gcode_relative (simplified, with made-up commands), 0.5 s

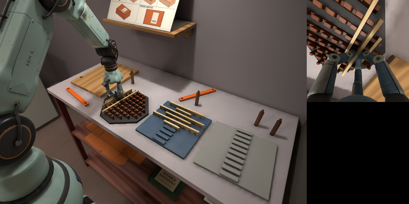R 462 143 900, -2 -9 -100, 9 99 -9, 4, tips 0 -14 147, 5 6 145, -7 6 144. Camera -14 -469 1455, 61 48 -63, 60 -80 -3

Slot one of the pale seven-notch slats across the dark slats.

G91 G1 X-0.2 Y0.2 Z4.9 A0.0 B0.0 C0.0 S11.9
M100 (thumb) 0.0 -13.7 5.0
M100 (index) 10.8 10.5 6.2
M100 (middle) -10.0 8.1 5.0
